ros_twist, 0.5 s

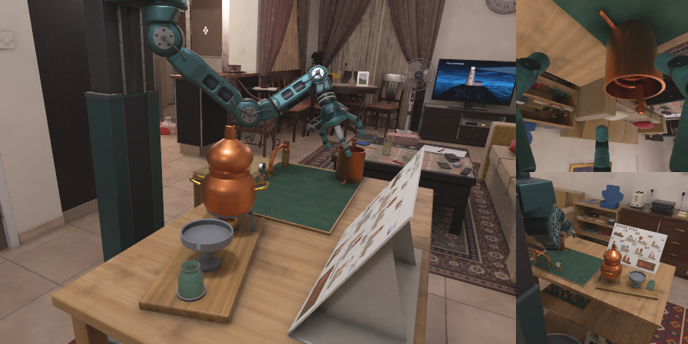R 606 313 168, 39 34 -85, -36 91 21, 123, tips 0 -70 153, 60 35 153, -61 35 153. Base. Camera 859 -862 453, -42 84 -33, 89 46 4

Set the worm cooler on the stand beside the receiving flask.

twist: {linear: {x: -0.028, y: 0.111, z: -0.009}, angular: {x: -0.01, y: 0.16, z: -0.04}}
gripper: {position: 0.124}
thumb: {thumb_x: 0.000, thumb_y: 0.000, thumb_z: 0.000}
index: {index_x: 0.000, index_y: 0.000, index_z: 0.000}
middle: {middle_x: 0.000, middle_y: 0.000, middle_z: 0.000}
cmd_vel: {linear: {x: 0.000, y: 0.000}, angular: {z: 0.000}}
